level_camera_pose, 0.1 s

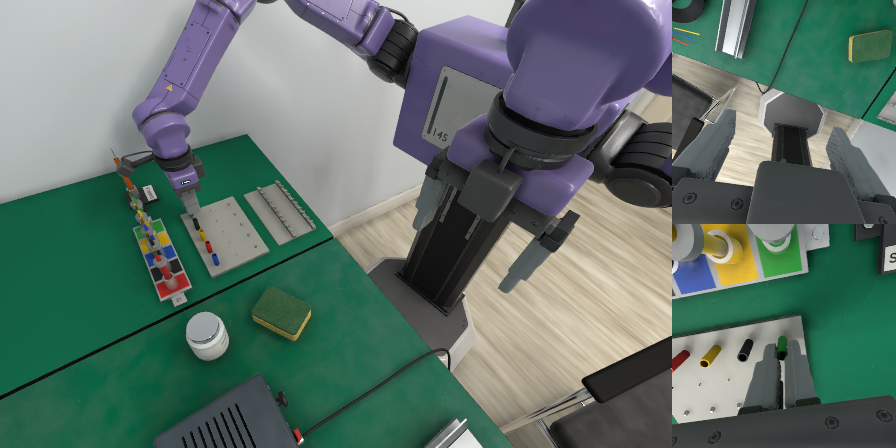R -286 555 534, 0 100 1, -57 0 82, 10. L 155 260 215, 0 100 0, -70 0 71, 94. Base. Camera 600, 6 74 67, 100 -7 0
R428639383500600501443500582010 L539565304500600500430500571094 B500500500

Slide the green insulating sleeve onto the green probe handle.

R428629383500600500443500582008
